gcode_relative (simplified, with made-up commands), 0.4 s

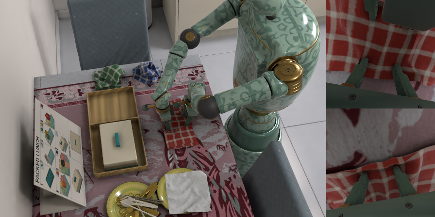R 484 27 15, -13 0 -99, 2 -100 0, 50. L 392 24 17, 23 0 -97, 1 -100 0, 50. Base. Camera 697 1174 1629, -10 -61 -79, -98 19 -1

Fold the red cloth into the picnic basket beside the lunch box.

T1 G91 G1 X-1.1 Y0.2 Z-6.4 A0.0 B0.0 C0.0 S50.2
T2 G91 G1 X1.7 Y0.0 Z-5.9 A0.0 B0.0 C0.0 S50.2
